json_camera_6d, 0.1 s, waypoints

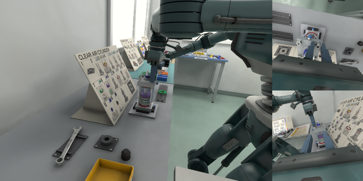R 114 -142 864, -32 33 -89, -95 -18 27, 34. L 72 -50 668, -9 93 37, -29 33 -90, 21. Base. Camera 1143, 7 -93 -37
{"right": {"position": [0.114, -0.142, 0.864], "rotation": [0.067, -0.926, -0.372, -0.946, -0.178, 0.271], "gripper": 0.034}, "left": {"position": [0.072, -0.050, 0.668], "rotation": [0.953, 0.185, -0.240, -0.291, 0.330, -0.898], "gripper": 0.021}, "base": [0.000, 0.000, 0.000]}

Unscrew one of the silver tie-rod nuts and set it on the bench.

{"right": {"position": [0.114, -0.142, 0.864], "rotation": [0.069, -0.924, -0.375, -0.946, -0.180, 0.270], "gripper": 0.034}, "left": {"position": [0.072, -0.050, 0.667], "rotation": [0.738, 0.302, -0.603, -0.670, 0.218, -0.710], "gripper": 0.021}, "base": [0.000, 0.000, 0.000]}
